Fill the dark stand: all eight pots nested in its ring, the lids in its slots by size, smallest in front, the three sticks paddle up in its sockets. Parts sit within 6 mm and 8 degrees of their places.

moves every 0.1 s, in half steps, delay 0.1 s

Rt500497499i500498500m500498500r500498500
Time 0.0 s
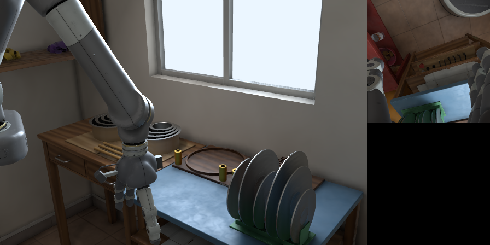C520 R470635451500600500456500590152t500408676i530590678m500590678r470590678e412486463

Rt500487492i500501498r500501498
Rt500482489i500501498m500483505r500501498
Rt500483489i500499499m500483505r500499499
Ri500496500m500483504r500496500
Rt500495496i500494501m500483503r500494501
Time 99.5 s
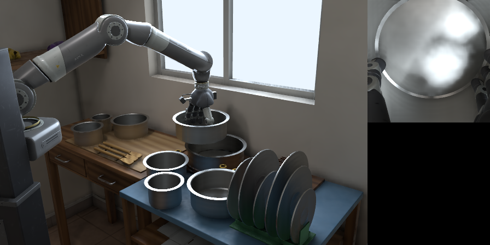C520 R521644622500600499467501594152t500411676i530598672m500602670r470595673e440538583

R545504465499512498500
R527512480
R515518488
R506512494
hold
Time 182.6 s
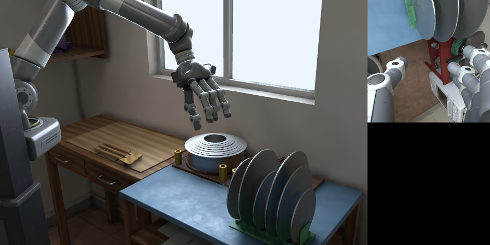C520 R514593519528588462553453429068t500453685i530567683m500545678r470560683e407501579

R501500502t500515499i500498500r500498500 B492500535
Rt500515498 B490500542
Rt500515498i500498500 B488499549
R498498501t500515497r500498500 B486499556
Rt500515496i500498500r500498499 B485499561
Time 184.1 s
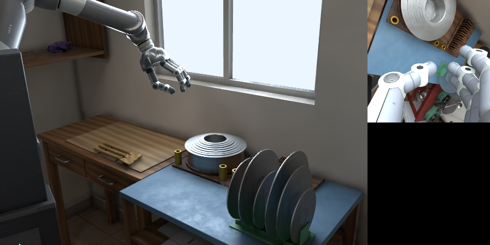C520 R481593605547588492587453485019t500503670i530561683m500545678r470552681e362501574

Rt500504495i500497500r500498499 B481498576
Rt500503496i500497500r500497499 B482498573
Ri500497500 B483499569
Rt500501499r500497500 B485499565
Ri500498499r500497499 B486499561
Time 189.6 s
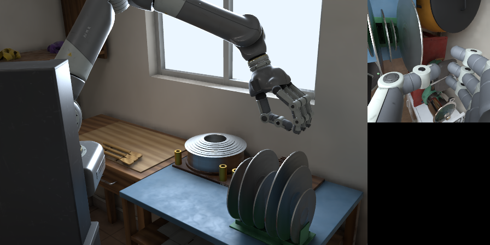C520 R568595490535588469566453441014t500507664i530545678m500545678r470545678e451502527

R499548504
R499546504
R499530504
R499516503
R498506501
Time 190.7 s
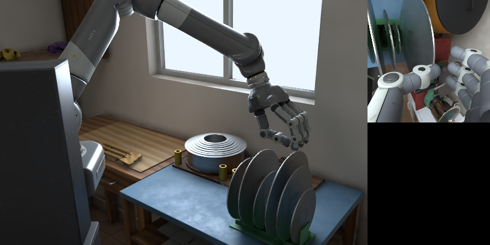C520 R568608491535588469566453442014t500507664i530545678m500545678r470545678e456506530

R500538500
R500532500500498500500
R499524498
R499518498
hold
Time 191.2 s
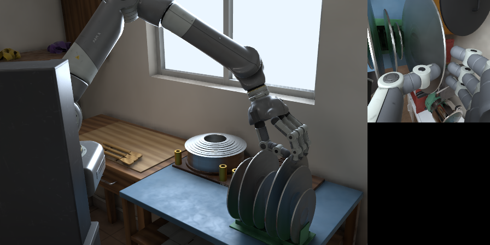C520 R568617491535588469566453442014t500507664i530545678m500545678r470545678e459509531

hold
hold
hold
R500500500i500494500m500494500r500494500
Ri500497501m500497501r500497501
Ri500492499m500492499r500492499
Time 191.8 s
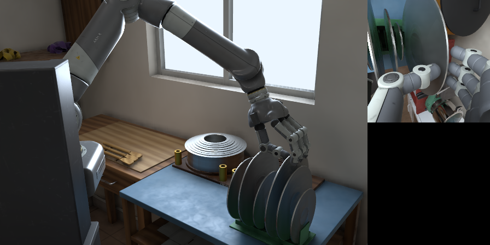C520 R568617491536588469566453442011t500507664i530542678m500542678r470542678e459509531

Ri500492499m500492499r500492499
Ri500492499m500492499r500492499
Ri500493499m500493499r500492499
Ri500493499m500493499r500493499
Ri500494499m500493499r500493499
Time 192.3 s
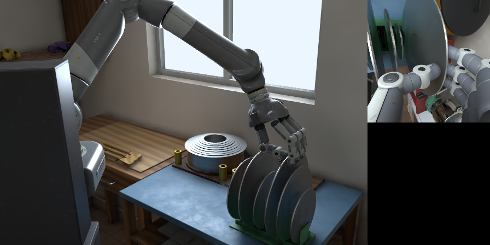C520 R568617491536588469566453442001t500507664i530532677m500532677r470531677e459509531

Ri500494499m500494499r500494499
Ri500494499m500493499r500493499
Ri500494499m500493498r500493498
Rt500501500
Rt500502500
Rt500503500
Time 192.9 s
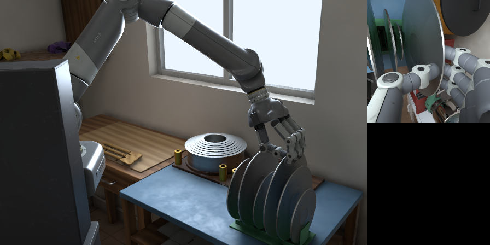C520 R568617491536588469566453442000t500506665i530527677m500526677r470525676e459509531

R498500501t500504500
R498494501
R498488501
R499474503
R499460503
R499442503
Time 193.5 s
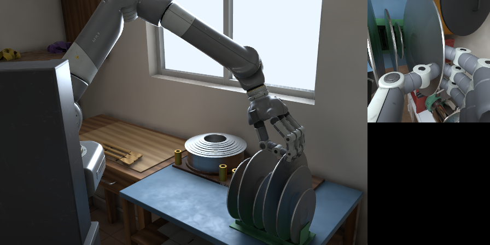C520 R568613491536588469567453442000t500507666i530527677m500526677r470526677e456507531

R499428503
R500416506
R501408508
R503408516
R506414523498498501500
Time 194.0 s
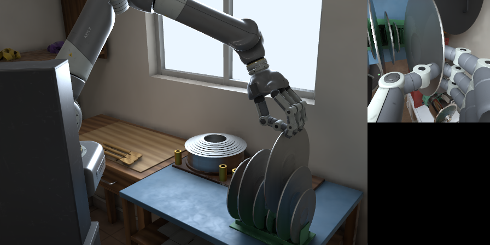C520 R568592493536588469566453442000t500507666i530527677m500526677r470526677e449501527

R511426532498492501500
R511438536500488500500
R512454540500482500500
R513468542500476500500
R515482548500470500500
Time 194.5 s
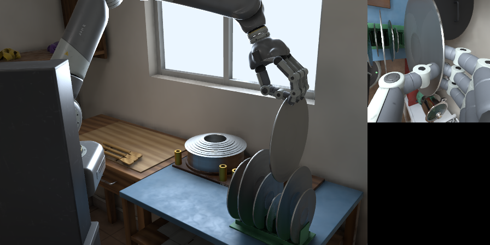C520 R571575503539588473573453450000t500506666i530527677m500526677r470526677e446498524

R514490550500466500500
R515496554500464500500
R517502560501462497500
R519506565501462497500
R520508567502464499500
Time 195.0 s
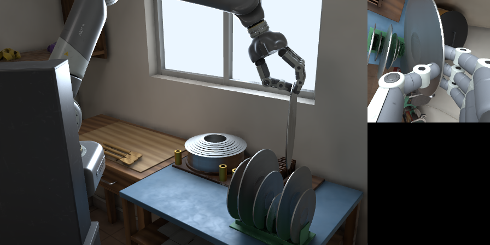C520 R575574518546588488585453477000t500506666i530527677m500526677r470526677e447496520

R521508571500464500500
R523510572499462498500
R522510573501462497500
R521510571502462499500
R523510572502462499500
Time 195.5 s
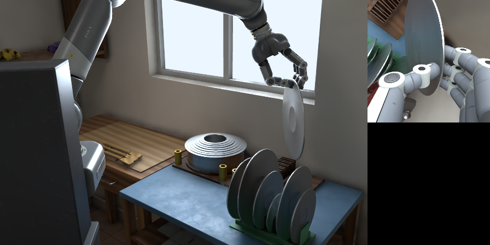C520 R581576538548588504588452508000t500506667i530527677m500526677r470526677e453499519

R523512572502464499500
R523510572502464499500
R522510573502462499500
R523510572502462499500
R523510570501464497500
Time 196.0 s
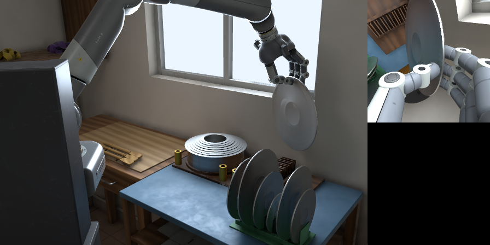C520 R588580561542588522578453541000t500506667i530527677m500526677r470526677e465506520

R521512567501464497500
R520512563502466499500
R519516553502470499500
R516522545502474499500
R511526538502480499500
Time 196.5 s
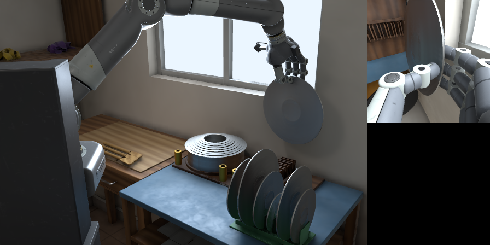C520 R594585577534588533562452562000t500506667i530527677m500526677r470526677e477517521

R509528531502486499500
R507532519502492499500
R502532512502496499500
R501528508
R501528504
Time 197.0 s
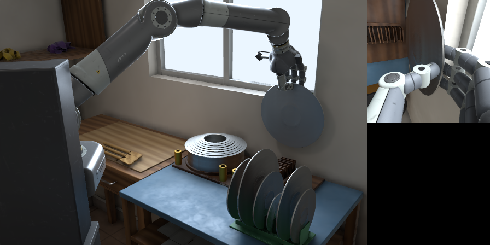C520 R595592582531588537557452566000t500506667i530527677m500526677r470526677e481523522

R500526500
R500522500
R498518501
R498516501
R499512498
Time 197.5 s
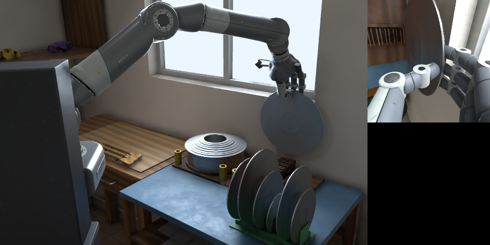C520 R595599583532588537557452566000t500506667i530527677m500526677r470526677e482524523

R499506498
R500502500
R498500501
hold
hold
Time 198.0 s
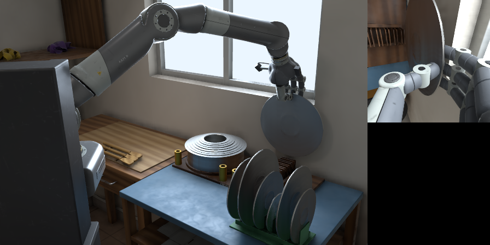C520 R595601583532588537557452566000t500506667i530527677m500526677r470526677e482524523

hold
hold
R499498498
R499498496
R498500494
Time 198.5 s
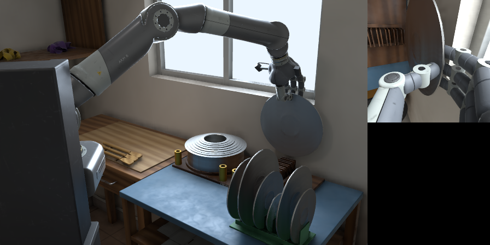C520 R595601583532588537557452566000t500506667i530527677m500526677r470526677e482524523

R499502496
R499512498
R499522498
R499518498
hold
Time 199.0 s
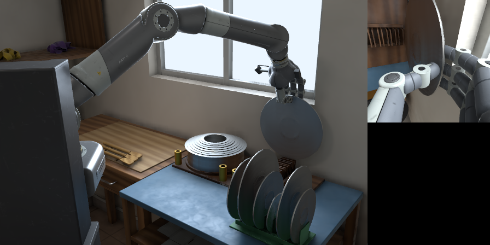C520 R595604582532587537557451566000t500507666i530528677m500527677r470526677e482524522

R498504501500500500500
hold
hold
R500498500
R500494500
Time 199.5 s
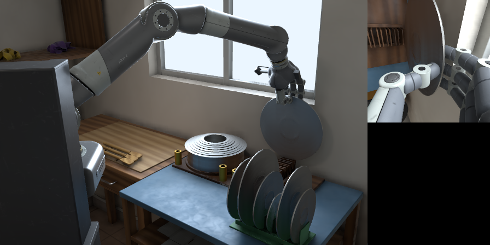C520 R595604582532587537557451566000t500506667i530527677m500527677r470526677e482524522

R499494498
R497496497
R497502499
R498508501
R500508500
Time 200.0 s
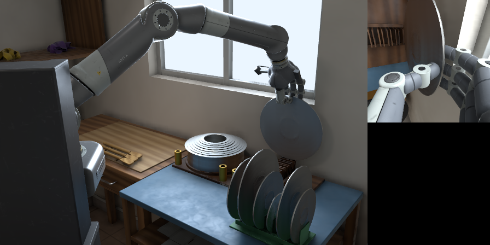C520 R595604582532587537557451566000t500506667i530527677m500527677r470526677e482524522

hold
hold
hold
R497510499
R497522499501500497500
R497530499
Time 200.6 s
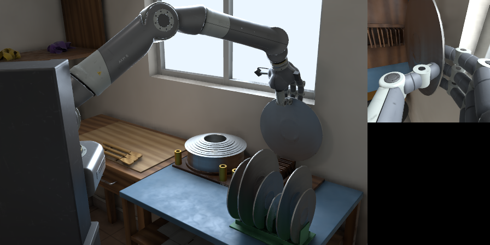C520 R594606582532587537557451566000t500506667i530527677m500527677r470526677e482524522

R497530499502500499500
R497530499
R499526498
R500518500
R500510500
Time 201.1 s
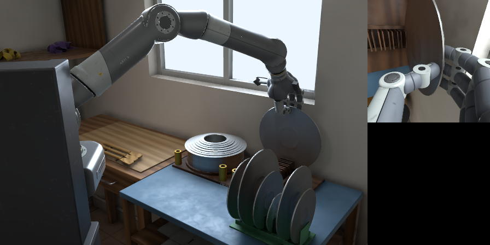C520 R594614581532587537557450566000t500506667i530527677m500527677r470526677e483526522

hold
hold
Rt500490506i500499500m500500501r500500501
Rt500488507i500499500m500499500r500500501
Rt500488507i500500499m500499500r500499500
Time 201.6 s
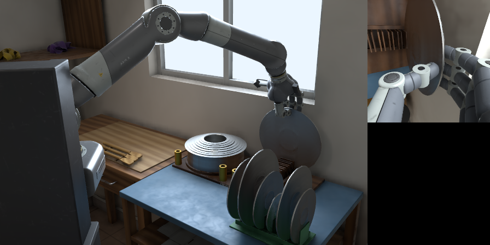C520 R594615581532587538557450566005t500498672i530527677m500526677r470526677e483526522

Rt500488505i500501500m500500499r500500499
Rt500492502i500501500r500500499
Rt500493501
Rt500494500
Rt500493501
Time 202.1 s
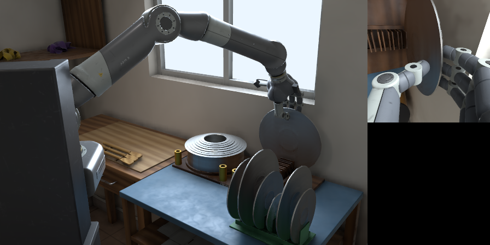C520 R594615581532587538557450566015t500488675i530528677m500527676r470526676e483526522

Rt500493501
Rt500493501
hold
hold
R500486500t500499500
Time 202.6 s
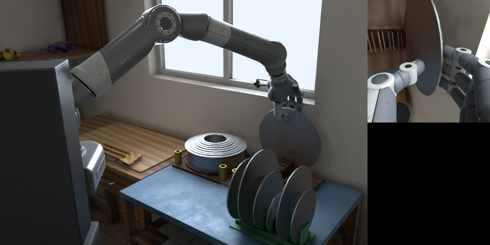C520 R594615581532587538557450566023t500480676i530528677m500527676r470526676e483526522

R500470500
R498448501
R497436497
R493436487
R488446479500502500500
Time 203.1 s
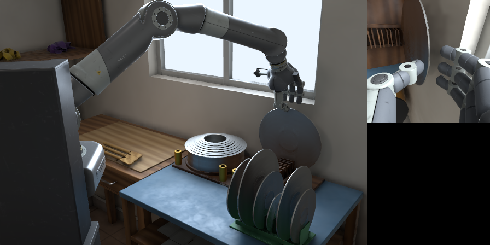C520 R594602581533587538557450566024t500479676i530528677m500527676r470526676e480521521

R486466477500510500500
R484488478500520500500
R476504468500530500500
R466508453498536501500
R460508442498538501500
